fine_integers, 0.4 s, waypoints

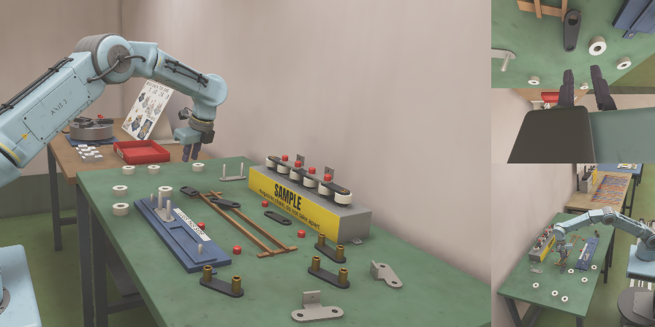R 634 318 120, -10 26 -96, -93 -36 0, 24. Base. Camera 133 -800 454, 50 82 -28, 86 -50 5
63436,31815,11977,-24478,16742,3469,2407,0,0,0

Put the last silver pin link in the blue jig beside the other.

68161,34357,11546,-19457,20154,4298,2406,-1,4,0
